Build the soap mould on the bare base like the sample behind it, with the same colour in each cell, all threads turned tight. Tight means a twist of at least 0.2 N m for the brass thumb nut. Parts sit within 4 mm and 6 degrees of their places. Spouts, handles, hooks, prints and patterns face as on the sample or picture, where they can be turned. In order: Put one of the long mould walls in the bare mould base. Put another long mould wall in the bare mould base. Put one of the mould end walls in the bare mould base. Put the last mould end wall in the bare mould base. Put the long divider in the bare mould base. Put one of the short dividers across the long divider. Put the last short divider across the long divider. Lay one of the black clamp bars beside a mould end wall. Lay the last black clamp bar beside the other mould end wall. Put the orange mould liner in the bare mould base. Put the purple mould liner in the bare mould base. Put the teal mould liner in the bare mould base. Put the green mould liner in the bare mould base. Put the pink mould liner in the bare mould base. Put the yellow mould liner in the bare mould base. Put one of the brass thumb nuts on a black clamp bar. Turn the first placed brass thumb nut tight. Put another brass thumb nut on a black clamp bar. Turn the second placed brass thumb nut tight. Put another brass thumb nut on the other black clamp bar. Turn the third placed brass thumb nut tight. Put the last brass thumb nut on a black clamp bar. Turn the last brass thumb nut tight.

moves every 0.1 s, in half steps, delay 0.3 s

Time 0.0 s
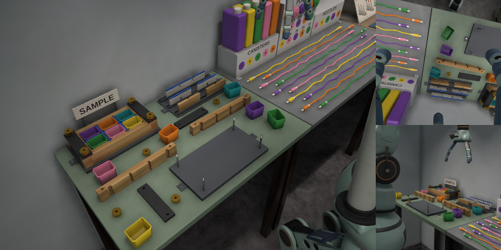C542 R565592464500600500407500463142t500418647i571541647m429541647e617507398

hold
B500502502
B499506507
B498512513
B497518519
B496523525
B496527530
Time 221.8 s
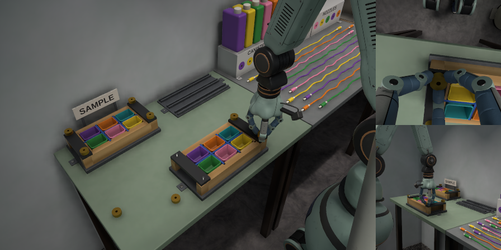C542 R549658419500600500402500479018t500483646i515509645m485509646e568516388

R500498500500608500500
R500496500500608500500
R500496500502610501500
R500498500502610501500
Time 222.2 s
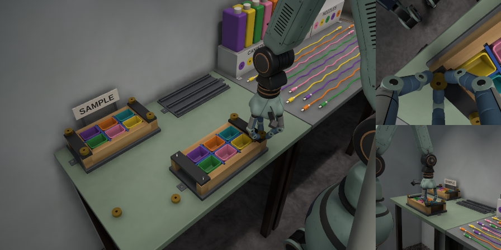C542 R549658419501600500418501557018t500483646i515509645m485509646e568516388

R500498500500606500500
R500496500500608500500
R500496500500608500500
R500498500500606500500
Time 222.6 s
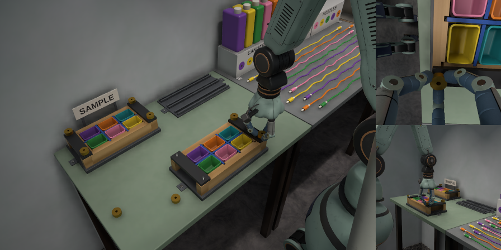C542 R549658419500600500487500599018t500483646i515509645m485509646e568516388

R500496500500606500500
R500496500502608501500
R500498500503608500500
R500496500501610498500t500529481i466481472m535480471
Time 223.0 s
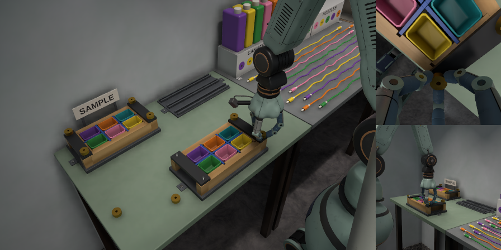C542 R549658419500600499563500577018t500483646i515509645m485509646e568516389

R500496500500608500500
R500496500500608500500
R501496498500608500500
R501496498500596500500t500517491i479489487m521488487
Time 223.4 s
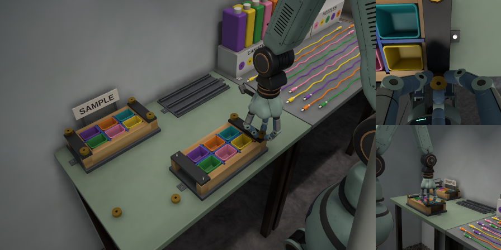C542 R549658419501600500600499506018t500483646i515509646m485509646e568516388

R501496498500570500500t500502499i498499499m502499499
R501496498500544500500t500498500i501501500m498501500
R501498498500520500500t500497500i503502500m497502500
Rt500494500i505503500m494503500
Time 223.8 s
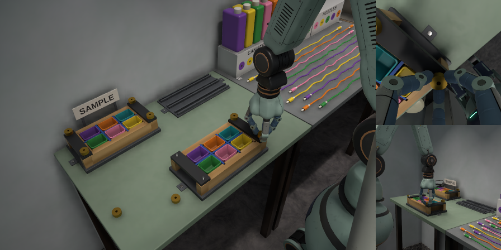C542 R549658419500600499577499436019t500483646i515509646m485509646e568516389

Rt500494500i506504500
Rt500495500i504502500
R499500502500492500500t500494500i505503500m495502500
R499498502500478500500t500496500
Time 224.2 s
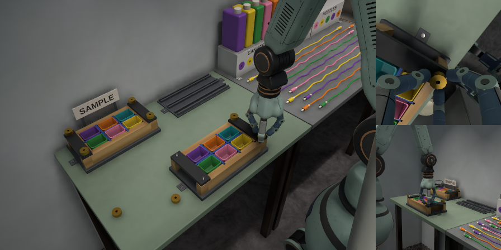C542 R549657419500600499568500426030t500477646i520512646m481512646e568516388

R500498500500454500500
R500500500500426500500
R500500500500406500500
R499500502500398500500
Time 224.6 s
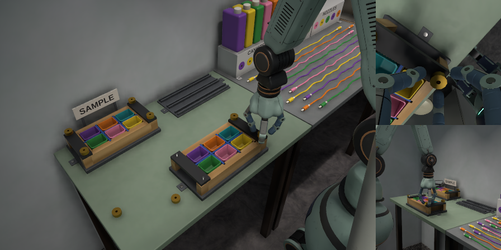C542 R549657419500600499576499436042t500471646i525515646m475514646e568516388

R500500500500396500500
R500500500500394500500
R502500501500394500500
R502500501500394500500
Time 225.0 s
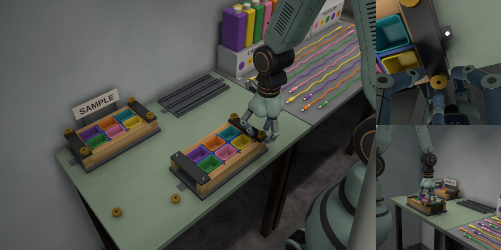C542 R549657419500600500600500501043t500470646i526515646m475515646e568516388

R500500500500396500500
R500500500500396500500
R500500500498396499500
R500500500498394499500
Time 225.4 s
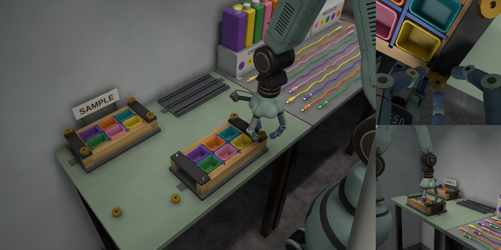C542 R549657419500600500568500573043t500470646i526515646m475515646e568516388

R500500500500394500500
R500500500500394500500
R500500500500396500500
R500500500498394499500
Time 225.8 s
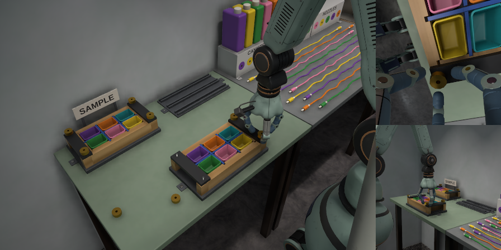C542 R549657419501600500495500600043t500470646i526515646m475515646e568516388

R500500500498396499500t500504500i497498500m504498500
R500500500500394500500
R500500500500394500500t500504500i497498500m504498500
R500500500500394500500t500504500i497498500m504498500
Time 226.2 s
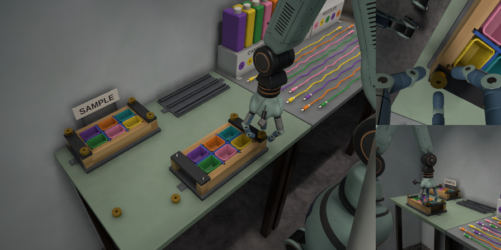C542 R549657419501600500425501566043t500471646i526515646m475515646e568516388

R500500500498400499500t500504500i497498500m504498500
R500500500498410499500t500504500i497498500m504498500
R500500500500432500500t500504500i496498500m504497500
R500500500500468500500t500504500m504497500
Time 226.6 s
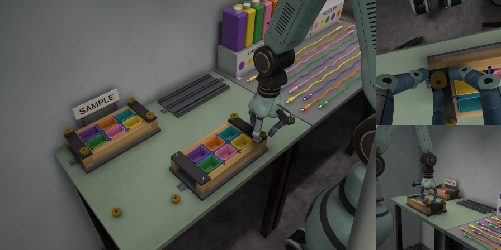C542 R549657419500600500400500493032t500476646i522513646m480512646e568516388

R500500500500496500500t500504500i496498500m504497500
R500500500500512500500t500499500i496498500m500500499
R500500500500526500500t500499500i496498500m500500499
R500500500500546500500t500511496i488493494m514492493
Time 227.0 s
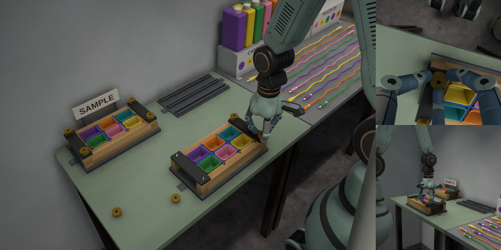C542 R549657419501600500411501455024t500481646i518511646m483510647e568516388

R500500500500568500500t500521490i477487485m526485484
R500500500500588500500i477488485
R500500500500600500500t500521488i474487482m527483481
R500500500502602501500t500524486i471485479m529481478
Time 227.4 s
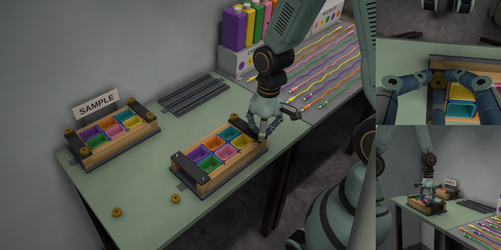C542 R549657419501600500402501480020t500482646i516508646m485510646e568516388

R500498500502606501500t500526484i468484475m532479474
R500498500500608500500t500529481i465482471m535478470
R500498500500606500500
R499498502500606500500t500528482
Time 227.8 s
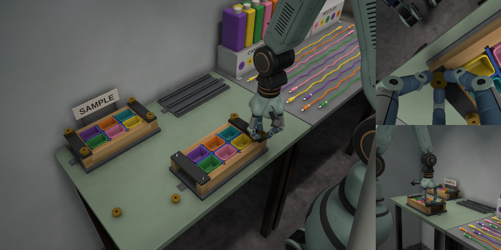C542 R549657419500600500415500552018t500483646i516508646m486510646e568516388

R499498502500604500500
R499498502500604500500
R499498502502608501500
R499498502502608501500
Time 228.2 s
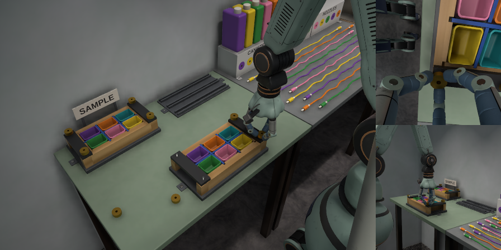C542 R549657419501600499479501598018t500483646i516508646m486510646e568516388

R499498502500600500500i465483472
R499498502500590500500
R499498502500580500500
R500498500500566500500
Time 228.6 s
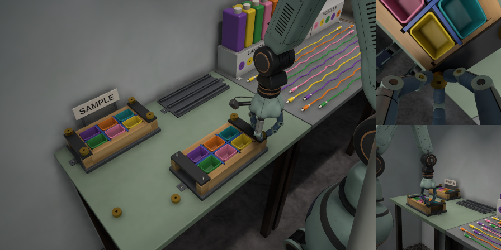C542 R549657419500600500556500583018t500483646i516507646m486510646e568516388

R502498501501554498500
R500498503503544500500t500527483i466485474m532477472
R499498502502536501500
R502498501500532500500t500528482i465484472m534476470
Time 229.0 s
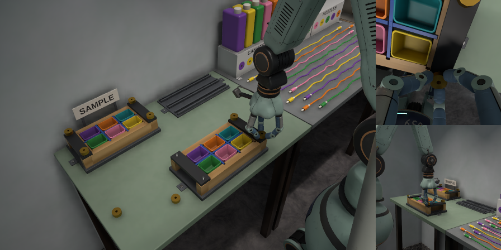C542 R549657419501600499592500540018t500483646i516507646m486510646e568516388

R502498501500528500500
R500498500500526500500i465484472m534477470
R502498501500528500500
R502498501500528500500
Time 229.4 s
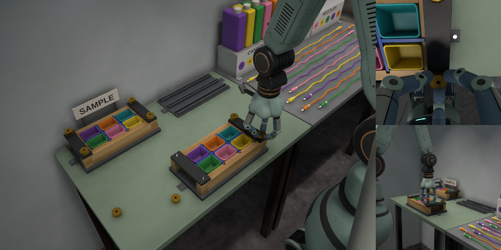C542 R549657419501600500599499514018t500483646i516508646m486509646e568516388

R500498500500528500500
R502498501500528500500
R502498501500528500500
R502498501500528500500
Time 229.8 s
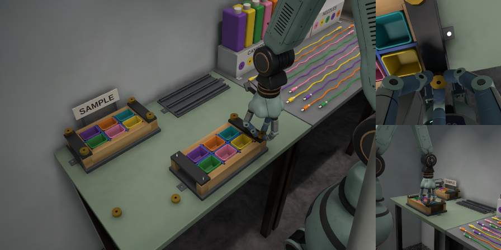C542 R549657419500600500600500494018t500483646i516508646m486510646e568516388

R502498501500528500500
R502498501500528500500t501528482i464486472m533476470
R502498501501528498500
R502498501501528498500
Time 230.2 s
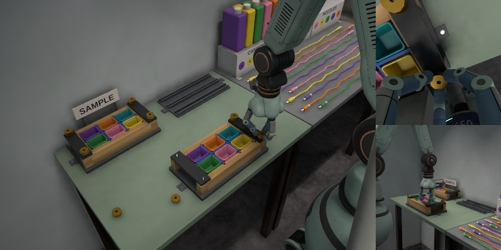C542 R549657419500600499596500473018t500483646i516507646m486510646e568516388

R502498501500528500500
R502498501500528500500
R502498501500528500500t501528482i463487472m532474469
R502498501500528500500
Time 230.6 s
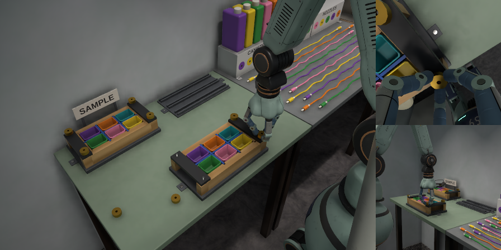C542 R549657419501600500589499454018t500483646i516507646m487511646e568516388

R502498501500526500500
R502498501500524500500
R502498501500518500500
Rt501528482i462489472m531472469
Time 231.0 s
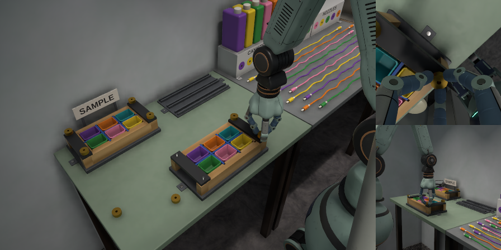C542 R549657419500600499578499437018t500483645i516507646m487511646e568516388

hold
Rt501528482m531470469
hold
Rt501516491i476493487m520482485
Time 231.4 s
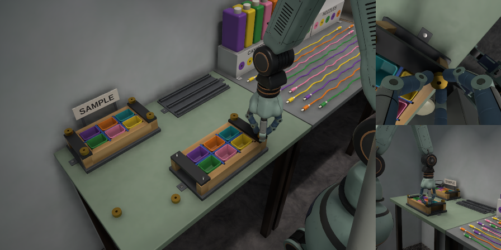C542 R549657419500600499571499430018t500483645i516506645m487512646e568516388

Rt500502499i497499499m502498499
Rt500498500i501501500m499501500
Rt500497500i503502500m497502500
Rt500494500i505504500m493502500
Rt500493500i505506500m492500500
Ri503505500
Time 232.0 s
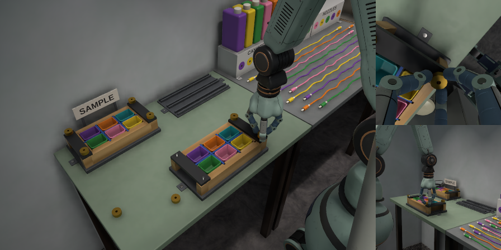C542 R549657419500600499571499430023t500481646i518507646m486514646e568516388

Rm497499500
R500490500m499499500
R500476500t500502501i498500501m501498501
R494462495500486500500t500503499i495498498m505496498
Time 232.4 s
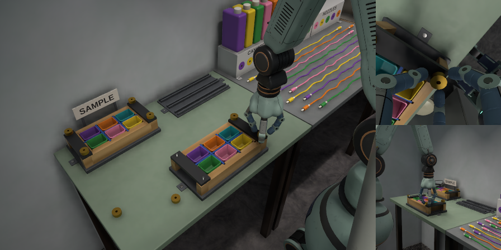C542 R549657419500600499571499429036t500474646i523512646m478514646e568516388

R488454490500466500500t500501500i499500500m501499500
R479462485500442500500
R470480480500424500500
R467496478500416500500t500500501
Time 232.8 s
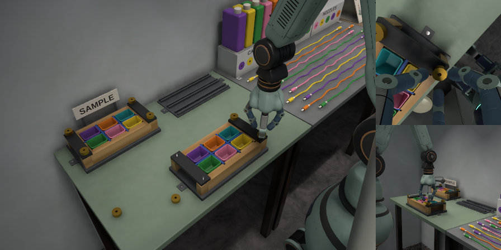C542 R548651418500600500576499435031t500476646i520512645m480512646e571513384

R467504478500414500500
R468506479500414500500
R467506478500412500500
R467506478500414500500
